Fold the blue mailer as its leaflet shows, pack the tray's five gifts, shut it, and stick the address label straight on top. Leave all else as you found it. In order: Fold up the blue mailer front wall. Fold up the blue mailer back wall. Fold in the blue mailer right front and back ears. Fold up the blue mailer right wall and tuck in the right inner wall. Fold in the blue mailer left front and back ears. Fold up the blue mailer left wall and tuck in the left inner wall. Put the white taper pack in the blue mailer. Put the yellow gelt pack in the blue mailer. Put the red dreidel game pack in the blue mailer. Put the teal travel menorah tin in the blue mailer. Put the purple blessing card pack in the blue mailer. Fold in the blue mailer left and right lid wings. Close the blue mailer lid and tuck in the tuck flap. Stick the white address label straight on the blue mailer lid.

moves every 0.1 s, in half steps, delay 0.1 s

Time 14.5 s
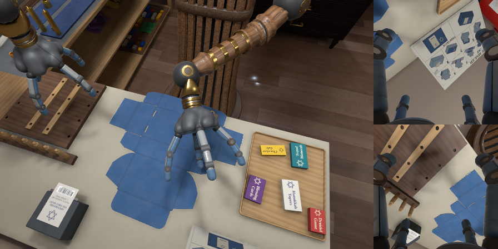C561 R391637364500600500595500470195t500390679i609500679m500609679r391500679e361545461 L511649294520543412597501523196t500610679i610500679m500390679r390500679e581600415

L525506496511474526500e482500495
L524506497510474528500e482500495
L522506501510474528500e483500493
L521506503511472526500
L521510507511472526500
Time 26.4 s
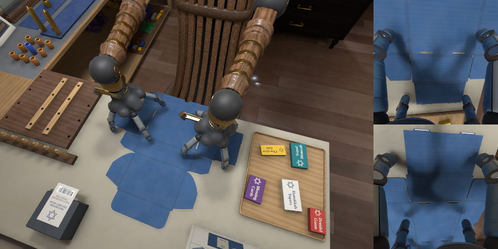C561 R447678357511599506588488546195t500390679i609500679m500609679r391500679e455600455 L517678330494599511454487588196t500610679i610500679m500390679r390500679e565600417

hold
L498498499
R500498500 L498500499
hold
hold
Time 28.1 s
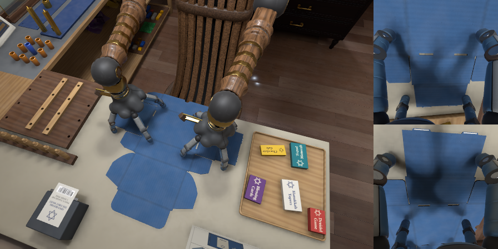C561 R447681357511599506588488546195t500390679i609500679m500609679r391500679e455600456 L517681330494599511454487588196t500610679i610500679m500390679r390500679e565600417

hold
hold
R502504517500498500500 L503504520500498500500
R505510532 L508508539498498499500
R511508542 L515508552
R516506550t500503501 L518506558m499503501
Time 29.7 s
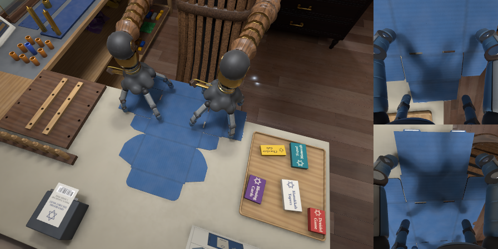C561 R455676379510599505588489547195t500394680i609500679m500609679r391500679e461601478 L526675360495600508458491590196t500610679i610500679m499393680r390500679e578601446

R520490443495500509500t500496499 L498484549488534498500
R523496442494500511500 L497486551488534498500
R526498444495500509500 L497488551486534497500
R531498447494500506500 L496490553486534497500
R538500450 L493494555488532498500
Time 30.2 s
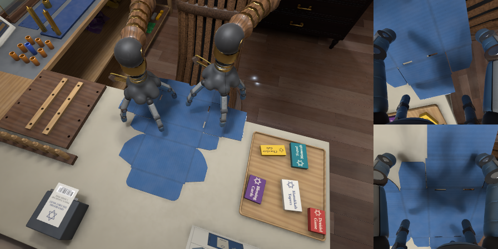C561 R459674363502600502588497547195t500390679i609500679m500609679r391500679e459601466 L525669371498600497488503599196t500610679i610500679m499391679r390500679e586598459

R546502454 L489498558488532498500
R546502457 L486504563486534497500
R548500458 L481508567486534497500
R548500458 L478510570486534497500
R547504460 L480512571484532496500
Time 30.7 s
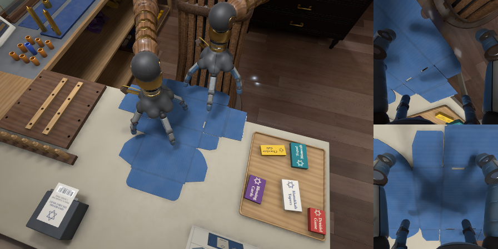C561 R471674350500600501588499547195t500390679i609500679m500609679r391500679e459600453 L522669387498599485521515597196t500610679i610500679m499391679r390500679e598593470

R542516466 L480514571484532496500
R534530475 L478514570487534495500e542486502
R521538486 L478512570487534495500e539488496
R509540496497500501500 L477514572486532497500e534488496
R502532501 L478514570486532497500
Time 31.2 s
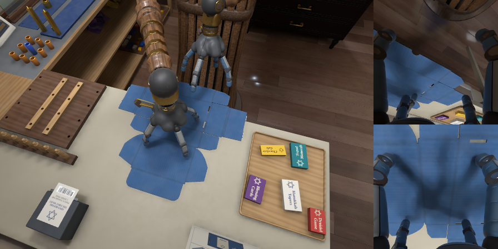C561 R482681341500600501588499547195t500390679i609500679m500609679r391500679e460597441 L516673406496596472552526581196t500610679i610500679m499391679r390500679e610588473

R500522504 L478516570487534495500
R499520506 L480528566487534495500
Rt500501500 L483542557484532496500
L485568540484528496500
L488590526487524495500
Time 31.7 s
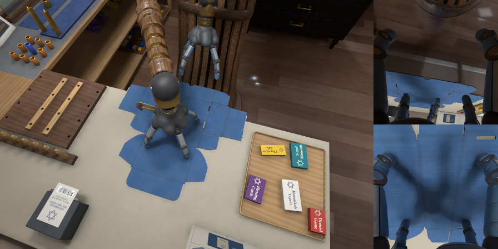C561 R482684340500600500588500547195t500389679i611500678m501610679r390500679e460597440 L510680423489591460575533556196t500610679i610500679m499391679r390500679e615587470

Ri498500501 L493600517487520495500
Rm498499500 L497596510489516496500e469522469
Rt500502501m498499501 L498560504494510499500
hold
hold
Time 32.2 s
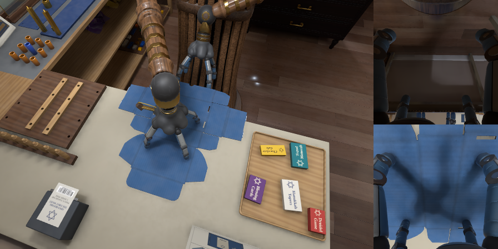C561 R482684340500600500588500547195t500389679i611500678m501610678r390500679e460597441 L508703427485586451585536538196t500610679i610500679m499391679r390500679e609592463

Rr500499500 L500498500501500498500
Ri497499501
hold
Rt500503500m498498500 L500500500
hold
Rt500503501
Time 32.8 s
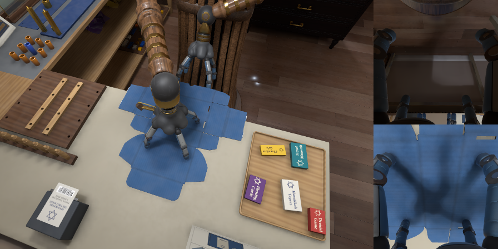C561 R482684340500600500588500547195t500389678i611500678m500610679r390500679e460597441 L508704427486586452585535538196t500610679i610500679m499391679r390500679e609592463

R499520506500500500500i497499502m498498501 L499502502
hold
Ri496499502r500499501 L500500500
hold
Rm497498501
R498518504 L499500497
R496512498t500503502 L498500492
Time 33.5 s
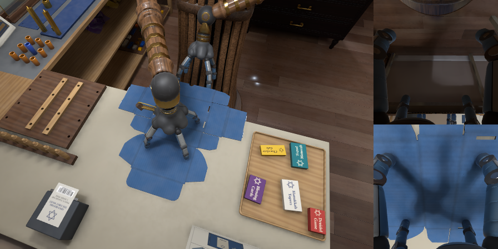C561 R482684340500600500588500547195t500390679i610500679m500610679r390500679e460597441 L508704428486586452585535538196t500610679i610500679m499391679r390500679e608592463

R495510488m498498501 L496498486
R493510480 L495498484
R490510476 L495500484
R489510474r501499499 L494500485
R491512484t500501500i495498501m500496502 L495500488
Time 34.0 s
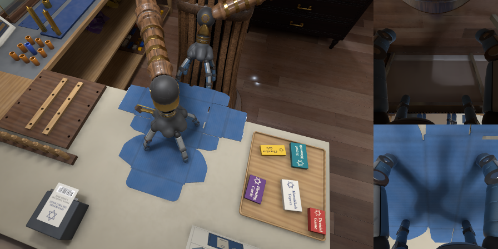C561 R481683337499600500588501547195t500392680i610501679m499611678r390500679e460596437 L507704424486587452585535538196t500610679i610500679m499391679r390500679e608592462

R496516500m500495502
R498518508t500500499
Rm500494502r501498500
Rr501499501
Rm501494502
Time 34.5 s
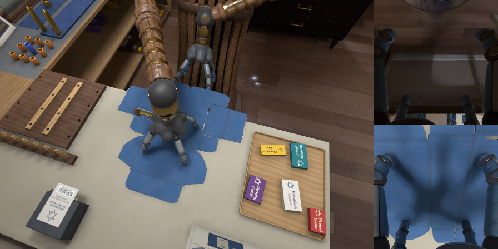C561 R480684334500600500588500547195t500391679i610499678m499611678r390499678e459595435 L507704423486586452585535538196t500610679i610500679m499391679r390500679e607593462

Ri496500502
R496508507t500501501m501493502 L499492502
R498494508 L499476502
R499488506m502494502 L499466502
R498490504i499501501m501498501r501501501 L499464502
Rt500499499i502501499m500503499r500501500 L500472500500500500500
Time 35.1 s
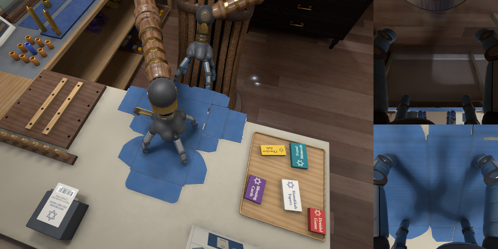C561 R480683335500600500588500547194t500391679i607499680m500605680r390499679e459596436 L507699422486587452585535538196t500610679i610500679m499391679r390500679e609592463

Ri503501499m500505499 L497488494
L495498488
Rt500499500 L494500485
L496500486
L496500486
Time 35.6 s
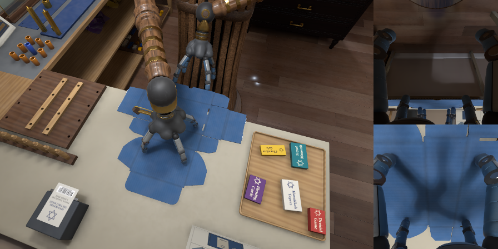C561 R480682335500600500588500547195t500390678i609500679m500610679r391500679e459596436 L506696420486587452586535538196t500610679i610500679m500391679r390500679e610592463

R501502503 L497510494
R501510503 L500526504
R499516502 L499536502496500503500
R499516502 L494536485491500504500
R499518502 L494526481492500502500
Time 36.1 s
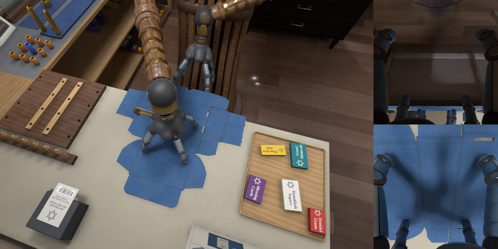C561 R480683335500600500588500547195t500390679i610500679m501610679r391500679e459596436 L505701418485586451585536538196t500610679i610500679m500391679r390500679e607593462

Rm499499500 L499512490
Rt500501500i499499500r499499500
Rm498498500
Ri498498501
Rt500501501m498497501r498499500 L497500496497500501500
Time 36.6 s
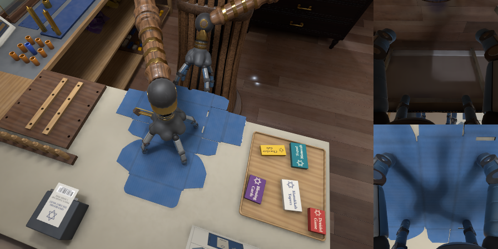C561 R480684335500600500588500547195t500390678i611501678m501611678r391501679e459595435 L505704416484584448585538537196t500610679i610500679m500391679r390500679e605594461

Ri497498501m497497501 L493504487495500502500
Ri497498501 L493490487495500502500
Rr498499499 L497462494
Ri496498502 L498440492
Rt500502501r498498499 L494430481
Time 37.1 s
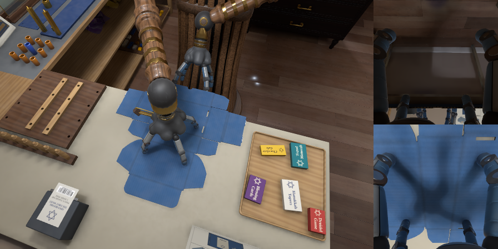C561 R480684335500600499588500547195t500390679i611501678m500611678r390500679e459596435 L504699414484582446584540535196t500610679i610500679m500391680r391501679e606593461

Rm498496502 L488430464m499498499e513496498
L484438446r497498499e503502490
Ri496498502m498496502 L480454432m498496498r496497499
Ri495498502 L477472426m497496498r496497498
L476490423m496495498r495496498
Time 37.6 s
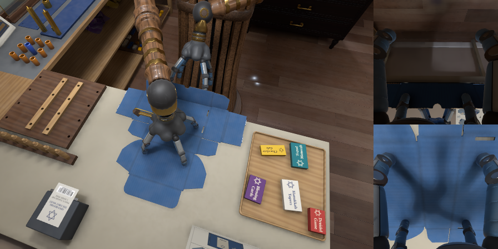C561 R480683335500600501588499547195t500389679i611500679m500610679r389499679e459595434 L500684402483582446585540535196t500610679i610500679m502393680r393502680e609593461

L476508428m496494498r494495498
Rr501500500 L485514448m496495498r495496498
Rt500504500r501501500 L493508476m497496498
Rt500504501 L502496508m498498499
Ri496498501r502501501 L512482541
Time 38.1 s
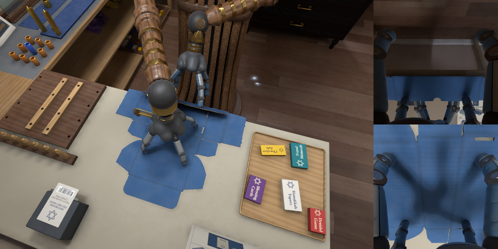C561 R480684334500600500588500547195t500389678i610500679m499610679r389499678e459595434 L496685389484582445584540535196t500610679i610500679m498387677r389499678e602595457

Rt500505502m500496502r502501501 L518486562500500500500m500501500r499500500
L519500570m501502501r502502501
Rr503502502 L520516568m502503501e522490510
L518530562m502502501
R497500501t500505502 L512542545
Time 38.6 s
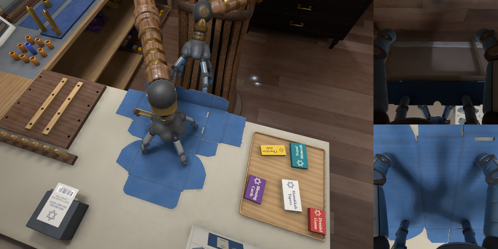C561 R480684334500600500588500547195t500389678i610500679m500610679r389499678e459595434 L501685406483582445584541535196t500610679i610500679m499389678r389500678e609592461

R492472489 L503552515m501501501
R482460465m500497501r503501501 L497556494
R468476442t500498500i502501500m500501499r500500499 L496556486
R460496431t500497499i503502499m501503498r499499499 L494552481
R460506428t500497499 L490544472
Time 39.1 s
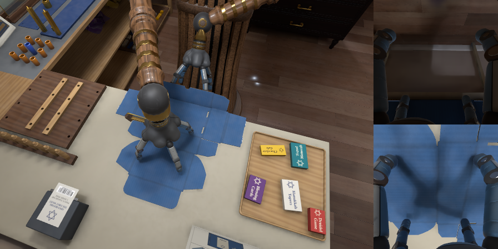C561 R475678325500600500588500547195t500393680i608499680m499607680r392501680e458593428 L502700407484582445584541535196t500610679i610500679m500390679r389500679e605594460

R469518444 L487530461
R482538474m500501500 L486514451
R495538497 L488502459
R500518504
hold
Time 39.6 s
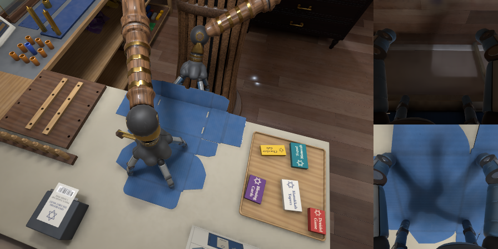C561 R469684314500600500588500547195t500390679i610500678m500610679r390500679e457586414 L498705396484582445584541535196t500610679i610500679m500390679r389500679e598597456

L500500500
hold
hold
Ri499500501 L500468500
Rm499499501 L499436497
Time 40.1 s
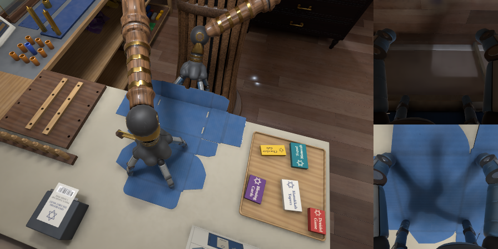C561 R469684314500600500588500547195t500390679i610500678m500610679r390501679e457585413 L499704396484582445584540535196t500610679i610500679m500390679r390500679e598597456

Rt500502501r501499501 L496418491
Rm499498501 L494412481e520494504
Rr501498500 L490410467
Rt500502500 L485414456m498499499
L482422442
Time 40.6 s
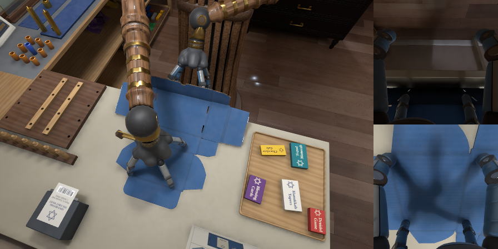C561 R469683314500600501588499547195t500390679i610500679m500610679r390501679e457585413 L497681391483582446584540535196t500610679i610500679m501391679r391501679e604595458

L480432432
L478444424m498498499
Rt500502501i498499501 L474454418r499498499
Rm498497500r501498501 L474468418m498498499r498498499
L478480424m498497499
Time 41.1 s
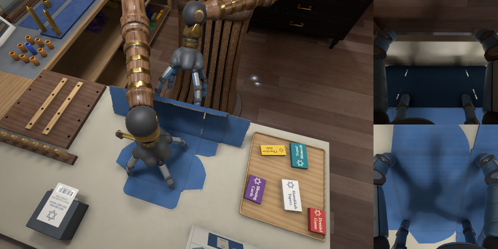C561 R469683314500600501588499547195t500390678i610500679m500610679r390500678e457585413 L491666372483582446585540535196t500610679i610500679m501392679r391501679e598597454

L488490455m498497499
R500518509 L497496494
L513502543m498498500
Rt500503502m499498502 L525506584
Ri497499501 L529516598r500501500e554482530
